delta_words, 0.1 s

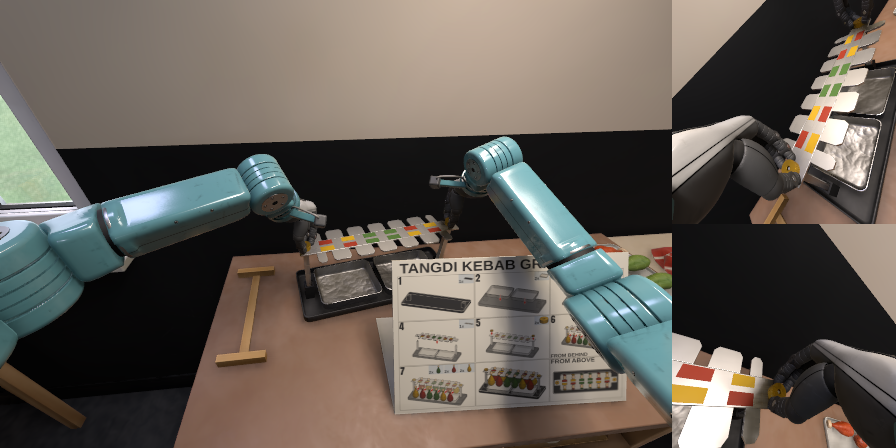R 285 385 541, 0 100 -1, 28 1 96, 16, tips 15 31 124, 23 62 125, 6 61 125. L -68 384 449, -1 100 -1, -23 -1 -97, 15, tips 16 -31 124, 24 -60 125, 6 -61 125. Base. Head -6 36. Camera 563, 0 59 81, 100 0 0

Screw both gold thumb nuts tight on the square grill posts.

R up 1 away 1 cw 24 close 15t503524491i498489496m499488494 L left 1 up 1 cw 25 tipright 1 close 15t502476491i497513495m500511495 B500500500
